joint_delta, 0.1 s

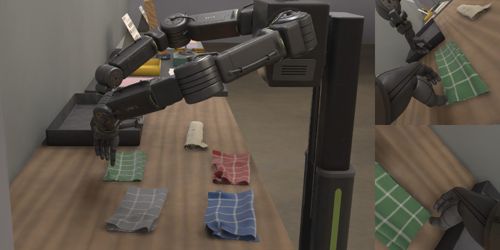R joints 84 18 -116 61 95 -54 39, 586 -104 57, -47 0 -88, 88 11 -47, 19, tips 13 23 104, 17 55 105, 3 55 105, -10 56 102, -23 58 92. L joints 72 37 -97 76 113 -41 -55, 554 115 62, 0 -3 -100, -24 97 -3, 35, tips 12 -16 105, 18 -63 105, 3 -63 105, -11 -64 102, -23 -65 92. Torso joints 831. Base. Camera 380 1544 570, -3 -96 -27, -100 3 1

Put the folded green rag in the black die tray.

R504504498510494506508500t500500500i500500500m500500500r500500500l500499500 L506508490519484520540501t500500500i500500500m500501500r500501500l500501500 B500500500
